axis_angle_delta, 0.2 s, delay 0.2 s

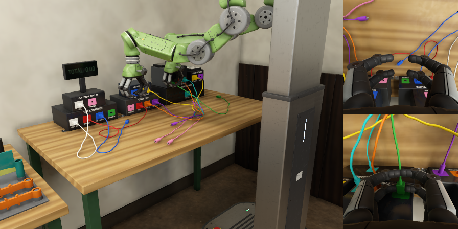R 568 27 116, 13 -18 -97, 2 98 -18, 0, tips 18 -5 131, 18 5 131, -18 13 128, -18 -13 130. L 423 385 146, 0 0 -100, -1 100 0, 27, tips 18 21 131, 18 -21 131, -18 -21 131, -18 21 131. Base. Camera -666 1097 477, 72 -62 -31, -65 -76 -2

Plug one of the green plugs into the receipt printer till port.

right position: 1.3 0.1 0.5; rotation: 0.91 -0.25 -0.32 1.2; thumb: 0.0 2.7 -2.6; index: 0.0 -3.7 -4.2; middle: 0.0 -3.7 -3.4; ring: 0.0 3.8 -3.8
left position: 0.0 0.0 0.0; rotation: -0.18 0.98 0.01 0.1; gripper: 2.7; thumb: 0.0 0.1 0.0; index: 0.0 0.0 0.0; middle: 0.0 -0.1 0.0; ring: 0.0 0.1 0.0
base: 0.0 0.0 0.0
